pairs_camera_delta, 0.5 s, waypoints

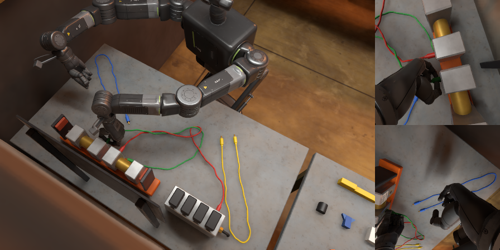R -411 -155 1135, 67 71 19, -33 6 94, 15, tips 18 26 106, 17 68 108, 6 43 74, -10 40 66, -21 39 60. L -336 69 1119, -60 43 68, -78 -49 -38, 1, tips 15 -36 106, 19 -59 108, 6 -45 63, -10 -43 56, -22 -42 51. Base. Camera 1943, 2 -44 -90

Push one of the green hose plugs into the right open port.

R: position x=+1 y=-1 z=+0 rotation rx=+0.0 ry=-0.1 rz=+0.3 grip=+1 thumb thumb_x=+0 thumb_y=+0 thumb_z=+0 index index_x=+0 index_y=+0 index_z=+0 middle middle_x=+0 middle_y=+0 middle_z=+0 ring ring_x=+0 ring_y=+0 ring_z=+0 little little_x=+0 little_y=+0 little_z=+0 | L: position x=+1 y=-2 z=+1 rotation rx=+0.2 ry=-0.1 rz=-0.4 grip=+12 thumb thumb_x=+3 thumb_y=+9 thumb_z=+2 index index_x=-2 index_y=-8 index_z=+0 middle middle_x=+0 middle_y=+2 middle_z=+11 ring ring_x=+0 ring_y=+2 ring_z=+8 little little_x=+1 little_y=+2 little_z=+7 | base forward=+0 left=+0 turn_left=+0.0
